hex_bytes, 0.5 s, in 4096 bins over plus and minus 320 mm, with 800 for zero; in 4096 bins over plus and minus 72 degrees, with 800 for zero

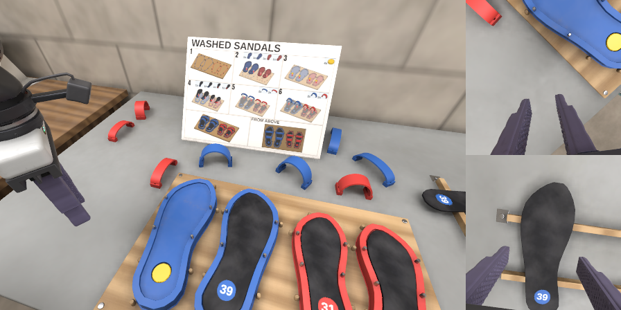R 574 355 303, 0 100 0, -26 0 -97, 97. L -267 321 227, 1 100 -1, 61 -1 -79, 35. Base. Camera 435, 0 66 75, 100 0 0

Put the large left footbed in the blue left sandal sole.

8007FA9228068078013D6800800800800800800B93800800800
